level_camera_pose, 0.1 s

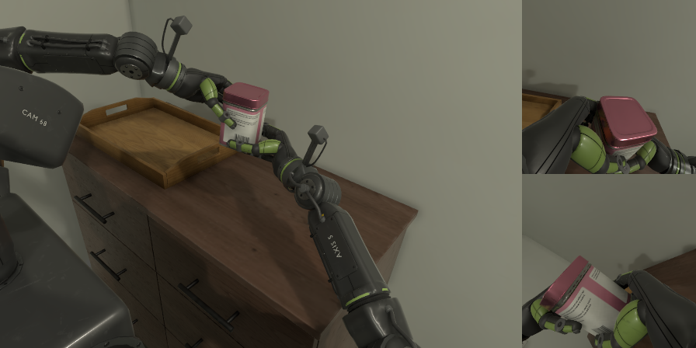R -25 328 681, -93 -9 36, 36 3 93, 68, tips 10 6 124, 21 88 125, 5 88 125, -11 49 117, -26 53 107. L -32 288 681, 69 65 -31, -38 -4 -93, 68, tips 15 -9 125, 21 -92 126, 4 -92 125, -13 -91 122, -28 -91 109. Camera 1338, 2 53 85, 100 -5 0
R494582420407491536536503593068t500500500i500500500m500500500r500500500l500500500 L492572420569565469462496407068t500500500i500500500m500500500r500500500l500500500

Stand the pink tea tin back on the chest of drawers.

R494582420407491536536503593053t505533496i500480498m500488498r500499499l500501500 L492572420569565469463496407053t502463492i500516500m500514499r500505500l500501500
